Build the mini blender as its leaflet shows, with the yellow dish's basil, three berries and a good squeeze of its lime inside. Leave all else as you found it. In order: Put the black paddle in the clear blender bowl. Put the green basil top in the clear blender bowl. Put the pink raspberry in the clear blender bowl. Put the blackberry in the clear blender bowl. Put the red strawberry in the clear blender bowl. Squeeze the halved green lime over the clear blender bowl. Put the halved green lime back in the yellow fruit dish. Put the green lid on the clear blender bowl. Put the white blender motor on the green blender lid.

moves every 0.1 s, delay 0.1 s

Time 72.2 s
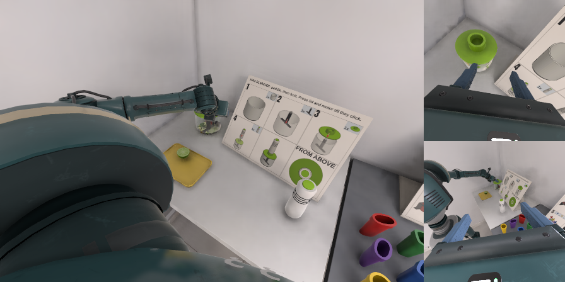C542 R613542232450529582584494554110e594534128 L512611400521569569596500471073e429565337 E548543

L520502451500509500500
L521502450500510500496
L521502451500510500500
L520502451501509499500
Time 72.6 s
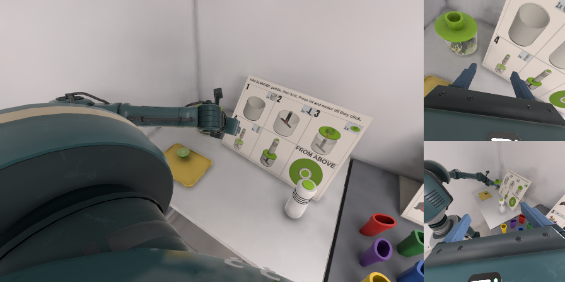C542 R613542232450529582584494554110e594534128 L520612380530569566591500459072e429566336 E548543

L520502451501509499500
L520502451500510500500
L522502451500510500500e515529494
L524502452501509500500
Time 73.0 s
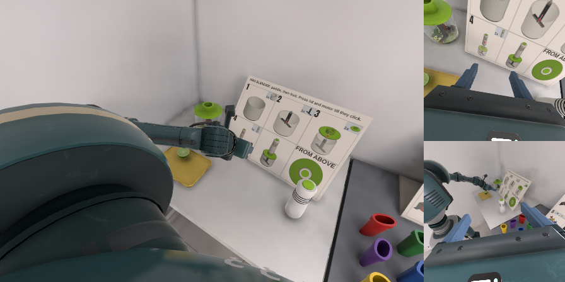C542 R613542232450529582584494554110e594534128 L529612356541568561583500445070e434577334 E548543

L526502454500509500500
L529501455500509499500
L531502456500509499500
L532502457501510500500
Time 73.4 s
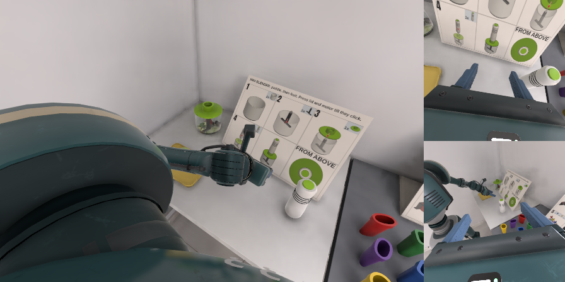C543 R613542232450529582584494554110e594534128 L542613335550567555575499433070e447591330 E548543

L531502458501510500500
L529502461500508499500
L522501470500506499500
L514500480500505500500
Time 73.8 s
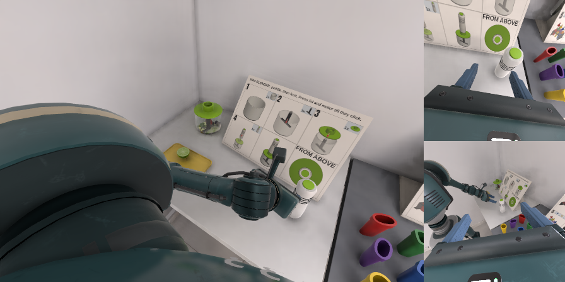C542 R613542232450529582584494554110e594534128 L555613317557566549565500424070e462601325 E548543

L507501491
L502501497
L500500500
hold
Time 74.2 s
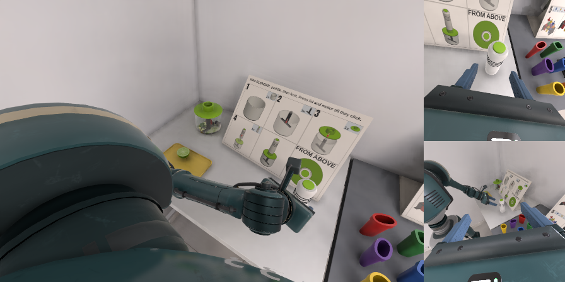C543 R613542232450529582584494554110e594534128 L557614313558566547563500422070e464602324 E548543

L501500501
L507505506e500501497
L514511511500500499500
L517515513
